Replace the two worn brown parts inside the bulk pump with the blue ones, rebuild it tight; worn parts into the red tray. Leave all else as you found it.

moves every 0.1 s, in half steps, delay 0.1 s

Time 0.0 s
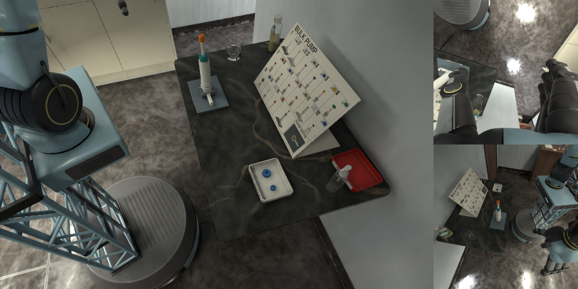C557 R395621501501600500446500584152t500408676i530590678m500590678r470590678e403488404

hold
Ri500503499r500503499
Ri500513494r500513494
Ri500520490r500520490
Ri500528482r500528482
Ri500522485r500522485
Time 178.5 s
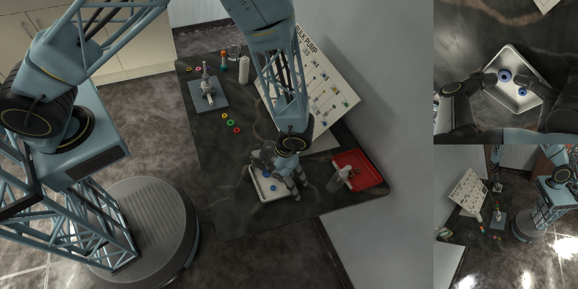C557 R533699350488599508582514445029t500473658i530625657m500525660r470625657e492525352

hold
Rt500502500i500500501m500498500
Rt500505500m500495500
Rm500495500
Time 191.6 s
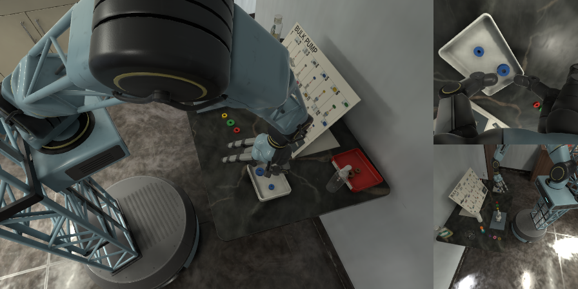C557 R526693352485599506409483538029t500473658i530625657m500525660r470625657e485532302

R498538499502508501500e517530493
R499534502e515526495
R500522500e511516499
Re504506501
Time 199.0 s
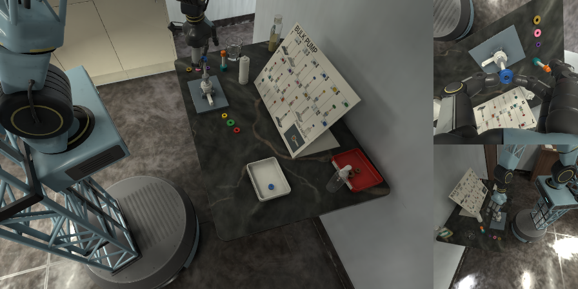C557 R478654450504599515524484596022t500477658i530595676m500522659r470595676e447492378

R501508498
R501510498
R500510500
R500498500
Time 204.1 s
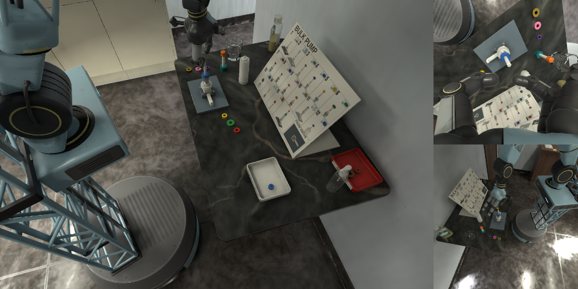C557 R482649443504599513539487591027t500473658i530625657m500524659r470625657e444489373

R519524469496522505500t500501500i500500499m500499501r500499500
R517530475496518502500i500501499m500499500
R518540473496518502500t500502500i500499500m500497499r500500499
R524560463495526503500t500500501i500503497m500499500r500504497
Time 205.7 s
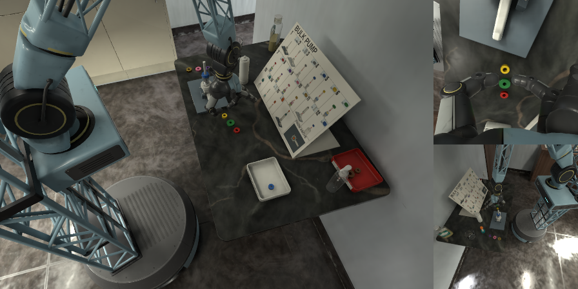C557 R497692418500600500585500552023t500475658i530625657m500521660r470625657e470513393

hold
hold
hold
hold
R498508499
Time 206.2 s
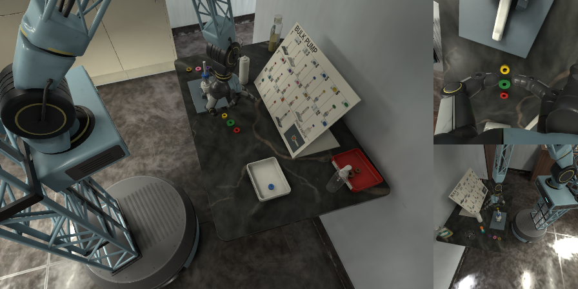C557 R497692418500600500585500552023t500475658i530625657m500521660r470625657e470513393

R498518499
R501530498
R503534500
R500528500
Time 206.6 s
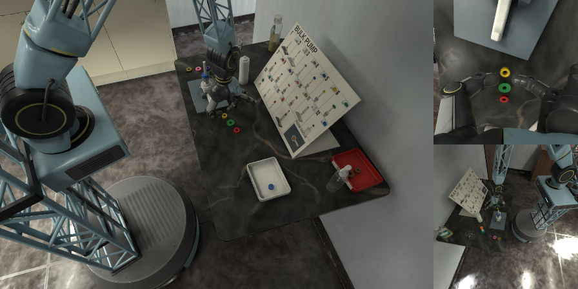C557 R497698418500600500585500552023t500475658i530625657m500521660r470625657e473517396

R500516500
R500508500
R500502500
hold
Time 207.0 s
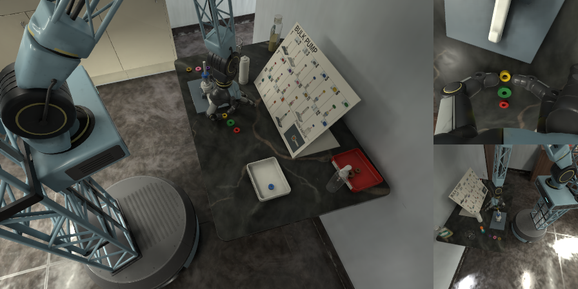C557 R497700418500600500585500552023t500475658i530625657m500521660r470625657e474519398

Rt500502500m500498500
Rt500505500m500495500
Rm500495500
Rt500504500m500495500
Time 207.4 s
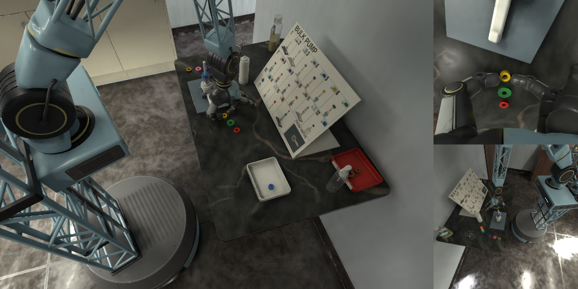C557 R497700418500600500585500552016t500478658i530625657m500518660r470625657e474519397

Rt500504500m500495500
Rt500499500m500499500
Rt500500499i500498502m500497498r500498502
Rt500501498i500494505m500495497r500494505
Ri500493506r500493506
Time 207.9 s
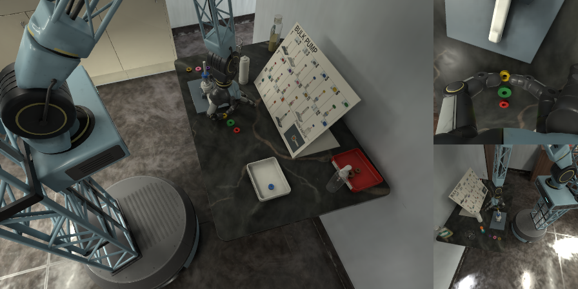C557 R497700418500600500585500552013t500479658i530623658m500515660r470623658e474519397

Rt500504498i500492506m500495498r500492506
Ri500492506r500492506
Ri500492506r500492506
Ri500492505r500492505
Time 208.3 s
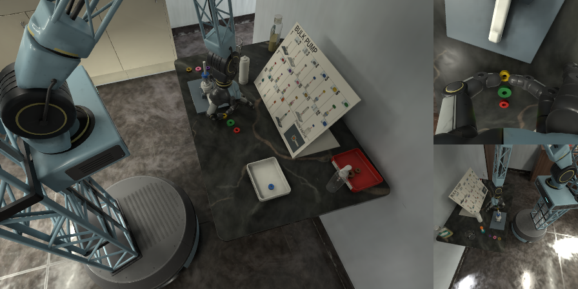C557 R497700418500600500585500552013t500479658i530613666m500515660r470613666e474519397

R500498500i500492505r500492505
R500484500i500492505r500492505
R498466499i500492505r500492505
R500442500i500492505r500492505
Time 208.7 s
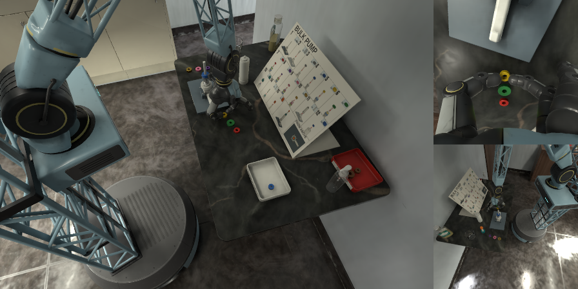C557 R497696418500600500585500552013t500479658i530605671m500515660r470604671e472516396

R499426502i500491504r500492504
R497434503499498502500
R495450509499494502500e477468469
R490454521500486500500i500498501r500497501
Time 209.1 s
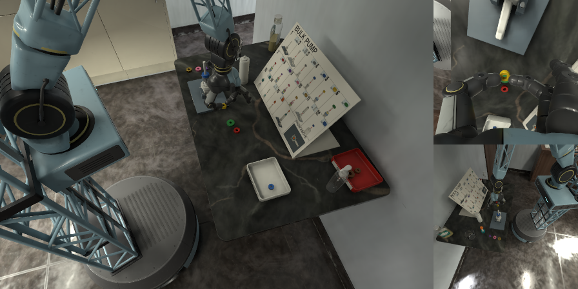C557 R496683419500600500584500554013t500479658i530596675m500515660r470597675e464506388

R482444530500478500500
R475428541500472500500
R470416550500466503500
R468410552500464503500
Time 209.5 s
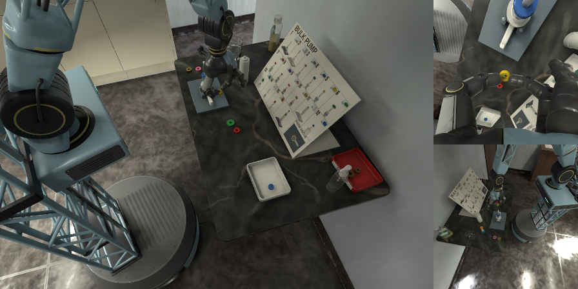C557 R491667427500600500571500570013t500479658i530595676m500515660r470595676e454497383

R468412555499462502500
R463424564499456502500
R460440571500452503500
R461468569502452501500
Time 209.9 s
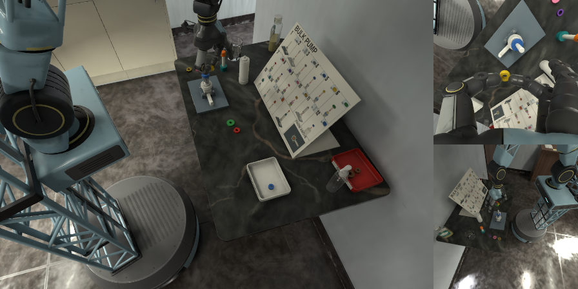C557 R484651441501600499545500589013t500479658i530595676m500515660r470595676e445491380

R463496561502456501500
R476516540499472502500
R491524519499488502500
R496518505
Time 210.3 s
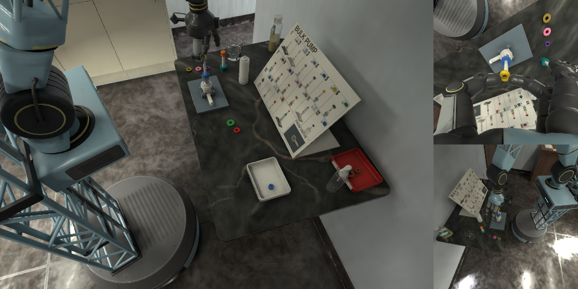C557 R479652450500600499524501597013t500479658i530595676m500515660r470595676e447494384

hold
hold
hold
hold
hold
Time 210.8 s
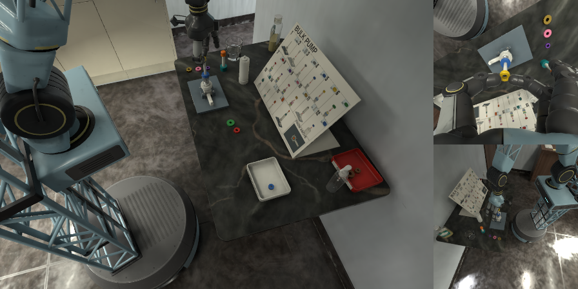C557 R478653450500600499524501597013t500479658i530595676m500515660r470595676e447494384

hold
R502502501
R502504501
R503506500
R503508500
R500510500
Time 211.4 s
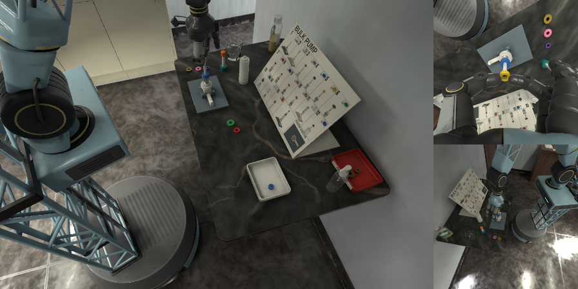C557 R479654450500600499524501597013t500479658i530595676m500515660r470595676e448495385

R500510500
R500510500
R500508500
R500506500
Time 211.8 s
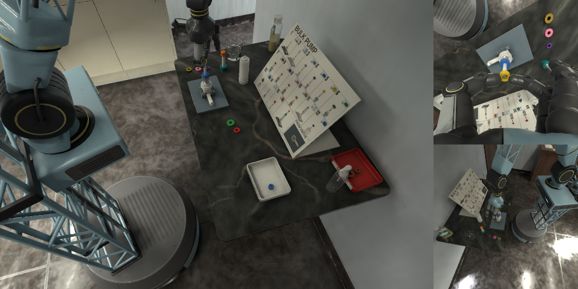C557 R479656450500600499524501597013t500479658i530595676m500515660r470595676e450496386

hold
hold
hold
R498514499
R500530500
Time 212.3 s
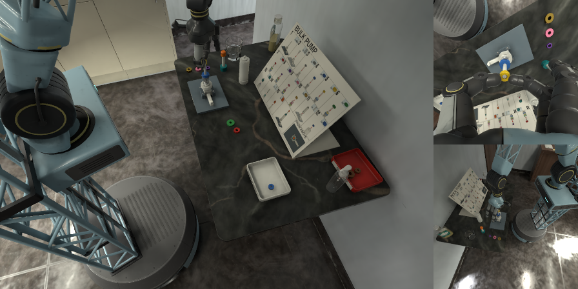C557 R479657450500600499524501597013t500479658i530595676m500515660r470595676e450496387

R500546500
R500550500
R500540500501500498500
R500526500m500496499
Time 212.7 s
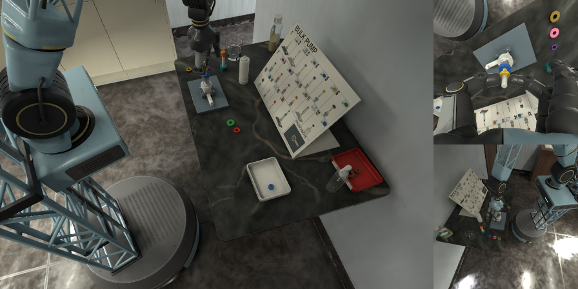C557 R479667450499600499524501597013t500479658i530595676m500515660r470595676e455501393

R500512500t500501500m500499500
Rt500499500m500501500
hold
Rt500498500m500502500
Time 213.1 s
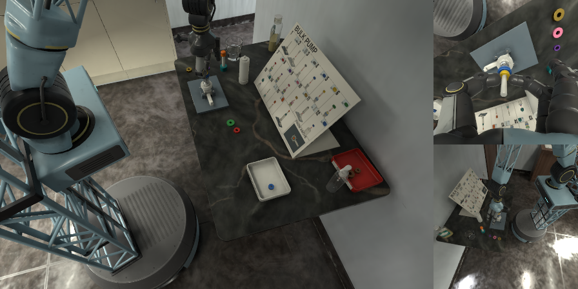C557 R479669450500600500524500597013t500479658i530595676m500515660r470595676e455502394

Rt500497500i500509496m500504500r500509496
Rt500496500i500517491m500506500r500519490
Rt500498500i500517491r500520489
Ri500516489r500516489
